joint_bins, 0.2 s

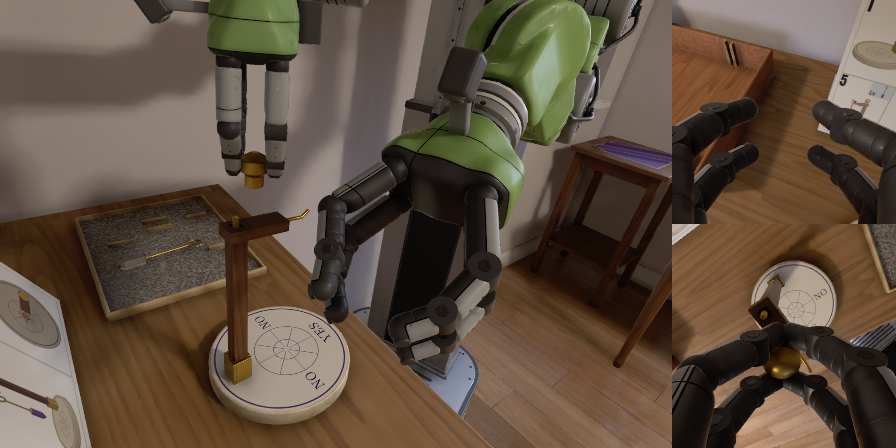R joints -22 36 36 40 57 -143 -142, 614 21 282, 2 2 -100, -75 -66 -3, 0, tips 19 -4 146, 18 5 146, -18 4 146, -18 -6 147. L joints 0 -1 31 84 18 -66 108, 701 199 262, 84 0 -54, 0 -100 0, 36, tips 18 26 146, 18 -26 147, -18 -26 147, -18 26 147. Torso joints 820. Camera 882 277 430, -74 -45 -49, -56 82 10

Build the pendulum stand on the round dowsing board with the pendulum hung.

125 129 127 125 128 126 128 0 128 128 128 128 128 128 128 128 128 128 128 128 128 128 128 128 128 128 128 73 128 128 128 128 128 128 128 128 128 128 128 128 128
